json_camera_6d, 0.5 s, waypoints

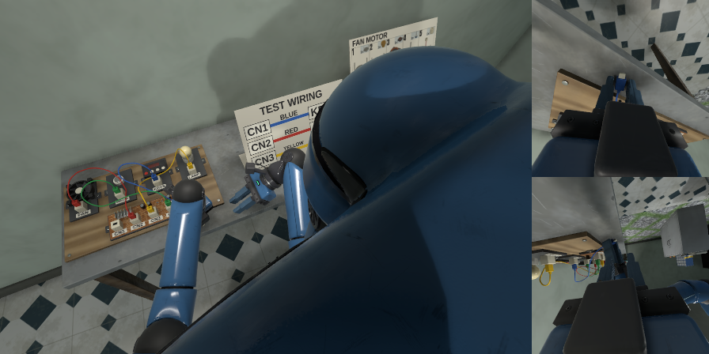R -89 86 794, -75 59 31, 40 77 -49, 25. L -217 139 839, -12 43 89, -69 61 -39, 25. Base. Head -49 58. Camera 798, 0 -54 -84
{"right": {"position": [-0.089, 0.086, 0.794], "rotation": [0.526, 0.243, 0.815, 0.403, 0.772, -0.491], "gripper": 0.025}, "left": {"position": [-0.217, 0.139, 0.839], "rotation": [0.712, 0.664, -0.230, -0.693, 0.608, -0.388], "gripper": 0.025}, "base": [0.000, 0.000, 0.000], "head": [-0.854, 1.004]}

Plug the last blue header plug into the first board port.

{"right": {"position": [-0.089, 0.086, 0.794], "rotation": [0.526, 0.243, 0.815, 0.403, 0.772, -0.491], "gripper": 0.025}, "left": {"position": [-0.217, 0.139, 0.839], "rotation": [0.712, 0.664, -0.229, -0.692, 0.609, -0.387], "gripper": 0.000}, "base": [0.000, 0.000, 0.000], "head": [-0.853, 1.004]}
